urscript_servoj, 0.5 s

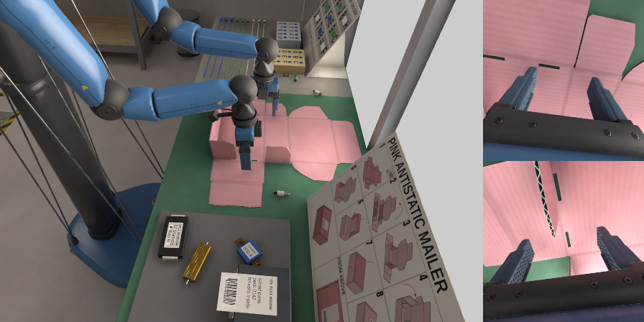R joints -12 15 82 -1 -92 12, 539 -118 39, 8 1 -100, -1 100 1, 94. L joints -13 25 66 0 -91 -76, 574 102 32, 0 0 -100, 100 1 0, 76. Torso joints 816. Base. Camera 569 -814 731, -5 69 -72, 100 8 1
servoj([-0.2171, 0.2636, 1.4329, -0.0100, -1.6133, 0.2018]) # right
rq_move(0) # right
servoj([-0.2243, 0.4364, 1.1542, 0.0033, -1.5890, -1.3343]) # left
rq_move(49) # left
set_torso([0.816])
set_base([0.000, 0.000, 0.0000])

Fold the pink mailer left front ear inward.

servoj([-0.2244, 0.1961, 1.4173, -0.0194, -1.5205, 0.2067]) # right
servoj([-0.0574, 0.1581, 1.6095, 0.0038, -1.7706, -1.4967]) # left
set_base([0.000, 0.000, 0.0003])
